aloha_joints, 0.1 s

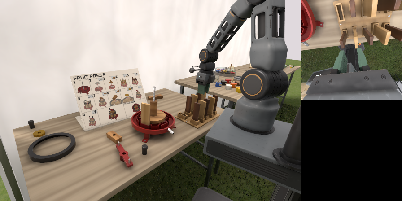R joints 33 8 136 0 37 -22, 319 -166 203, 0 0 -100, -19 -98 0, 30. Torso joints 519. Base. Camera 58 719 500, 52 -76 -38, -82 -58 3
[0.570, 0.133, 2.365, 0.000, 0.648, -0.377, 0.32, 0.519, 0.000, 0.000, 0.000]

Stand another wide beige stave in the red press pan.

[0.610, 0.216, 2.354, -0.009, 0.569, -0.382, 0.32, 0.519, 0.000, 0.000, 0.000]
